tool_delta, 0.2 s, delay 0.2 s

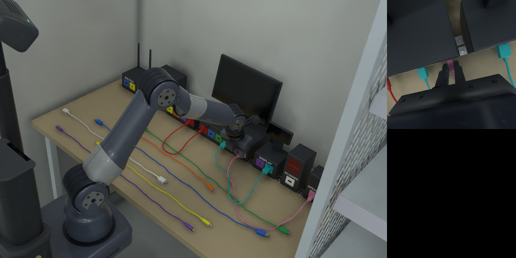R 256 1122 1315, 25 93 28, 74 0 -67, 15. Base. Camera 1969, 5 61 79, 100 -8 0

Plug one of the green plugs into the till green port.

R502499500500500500508 B500500500
